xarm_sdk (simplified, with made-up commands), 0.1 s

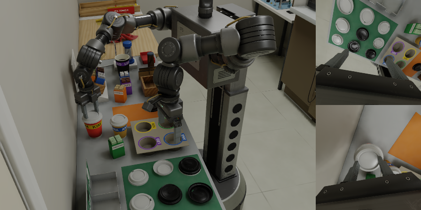R 617 -14 136, 0 0 -100, -89 -45 0, 54. L 431 416 283, 0 0 -100, 0 -100 0, 110. Base. Camera 782 1157 955, -32 -76 -57, -91 41 -3
right.set_servo_cartesian([617.3, -14.1, 136.1, -179.8, 0.0, -63.1])
right.set_gripper_position(416)
left.set_servo_cartesian([430.9, 416.1, 283.2, -180.0, -0.2, 0.0])
left.set_gripper_position(850)
base.move(0.0, 0.0, 0.0)

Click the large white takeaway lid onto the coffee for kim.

right.set_servo_cartesian([617.5, -13.9, 119.2, -180.2, 0.0, -63.1])
left.set_servo_cartesian([434.2, 415.8, 282.0, -180.0, -0.1, 0.0])
base.move(-0.1, 0.0, 0.0)
